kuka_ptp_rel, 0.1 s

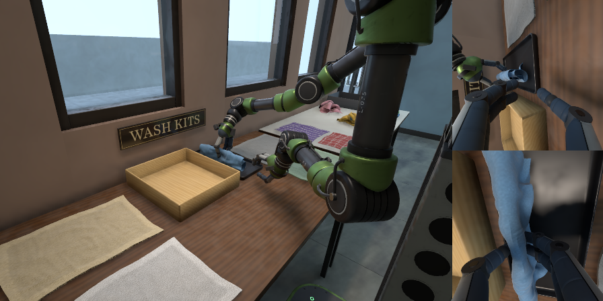R joints -4 40 35 54 -77 81, 670 -67 51, -1 21 -98, -1 -98 -21, 6, tips 0 -23 144, 12 -1 146, -12 0 145. L joints -43 -14 106 -8 -74 25, 444 -27 75, 82 -29 -50, -47 17 -87, 30, tips 0 24 146, 12 -23 147, -12 -23 147. Torso joints 705. Base. Camera -16 749 546, 58 -71 -41, -76 -64 4

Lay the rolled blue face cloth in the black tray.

R: PTP_REL {A1 0.22, A2 0.05, A3 -0.26, A4 0.00, A5 -0.05, A6 -0.30}
R: GRIP(0.0)
L: GRIP(30.1)
